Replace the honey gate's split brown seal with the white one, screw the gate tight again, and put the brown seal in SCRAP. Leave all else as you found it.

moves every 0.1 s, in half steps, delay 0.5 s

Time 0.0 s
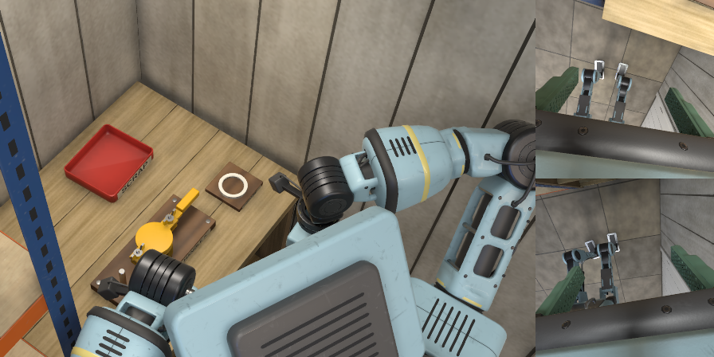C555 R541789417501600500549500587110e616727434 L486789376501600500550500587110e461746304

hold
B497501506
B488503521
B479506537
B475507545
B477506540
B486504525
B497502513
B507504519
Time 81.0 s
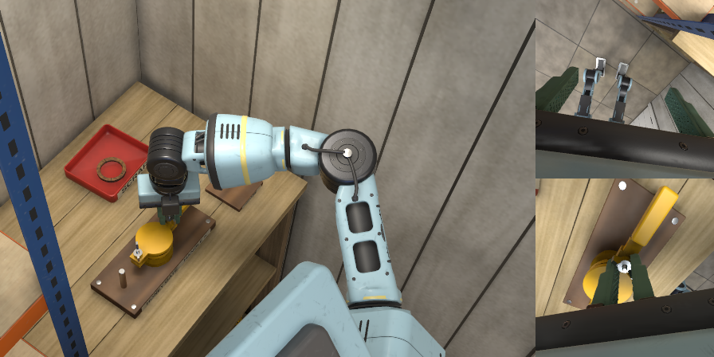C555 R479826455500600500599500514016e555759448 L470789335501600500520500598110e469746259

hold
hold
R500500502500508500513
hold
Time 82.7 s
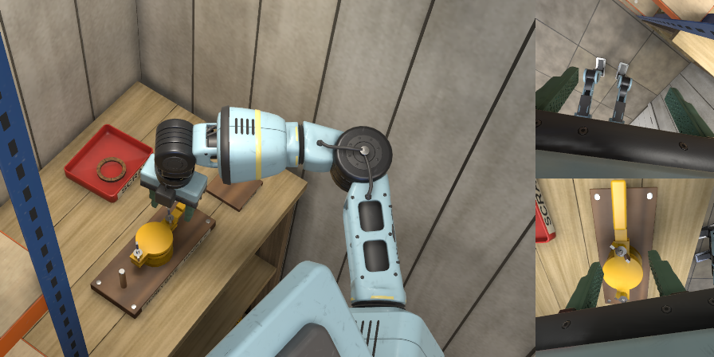C555 R481814454495600506594507467060e561757448 L470789335501600500520500598110e469746259

hold
hold
hold
hold
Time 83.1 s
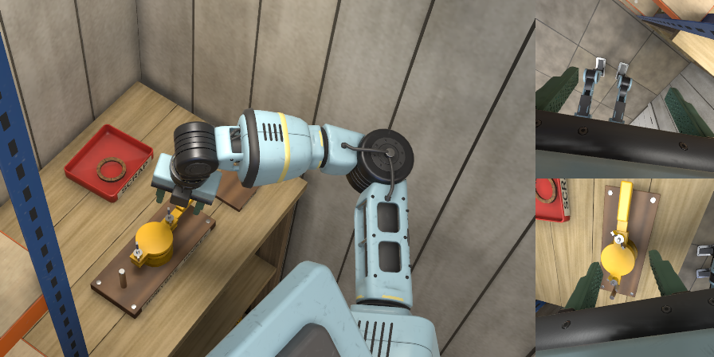C555 R484804451485598515597517483060e569759449 L471789335501600500520500598110e469746259

hold
hold
hold
hold
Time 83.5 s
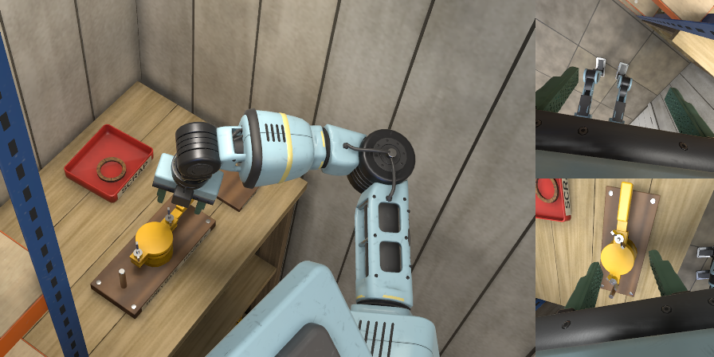C555 R485804451485598515597517483060e569759449 L470789335501600500520500598110e469746259

hold
hold
hold
hold
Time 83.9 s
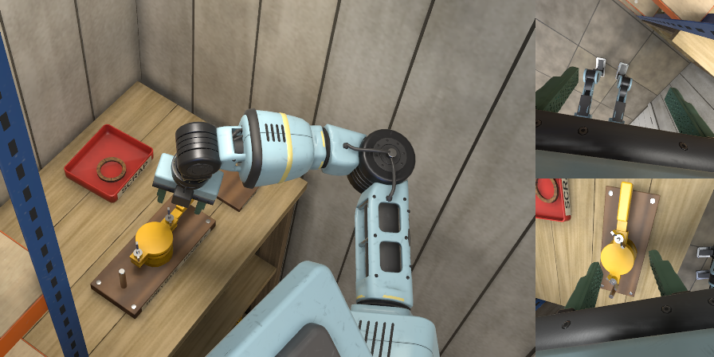C555 R485804451485598515597517483060e569759449 L470789335501600500520500598110e469746259

hold
hold
hold
hold
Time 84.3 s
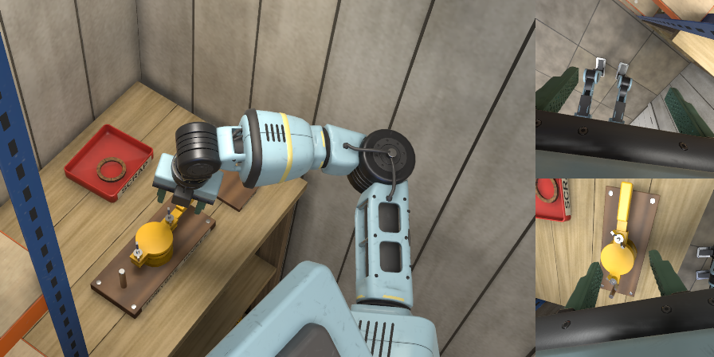C555 R485804451485598515597517483060e569759449 L470789335501600500520500598110e469746259

done
